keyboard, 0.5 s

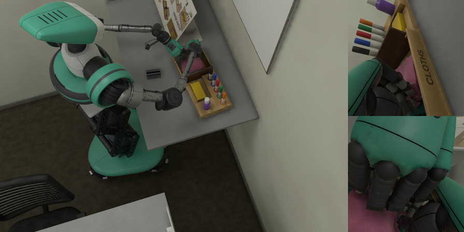R 46 1717 1136, 27 96 7, -35 3 93, 0, tips 17 41 123, 21 57 125, 5 56 125, -13 57 122, -29 58 110. L -29 1715 1111, 43 89 15, -50 10 86, 0, tips 14 -40 123, 21 -56 126, 3 -54 125, -13 -58 122, -29 -59 110. Base. Camera 1761, -4 92 40, 100 4 0

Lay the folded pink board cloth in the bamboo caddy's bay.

R> w1 z21 thumb 0 -5 0 index 0 3 0 middle 0 3 0 ring 0 2 0 little 1 3 -1 L> z20 thumb 0 5 0 index 0 -3 0 middle 1 -4 0 ring 1 -3 -1 little 1 -1 -1
